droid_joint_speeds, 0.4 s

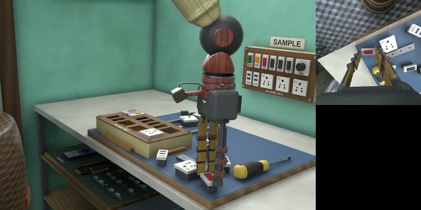R joints 17 20 34 86 0 39 -18, 588 -166 61, 0 0 -100, -2 100 0, 47. Torso joints 218. Camera 304 -818 380, 24 94 -25, 97 -24 2

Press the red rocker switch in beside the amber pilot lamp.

[0.00, -0.06, -0.03, 0.02, 0.00, 0.07, 0.00, 0.71, 0.000]
